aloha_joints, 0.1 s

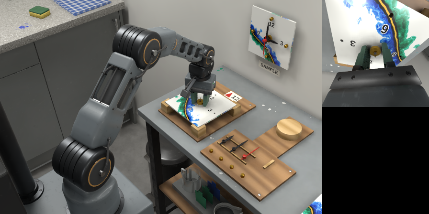R joints -13 43 84 0 53 166, 577 118 911, 0 0 -100, -46 89 0, 31. Torso joints 503. Camera -171 -634 1747, 47 62 -63, 76 -64 -6
[-0.224, 0.748, 1.467, 0.000, 0.923, 2.893, 0.33, 0.503]

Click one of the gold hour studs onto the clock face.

[-0.214, 0.686, 1.480, 0.000, 0.973, 2.822, 0.26, 0.503]
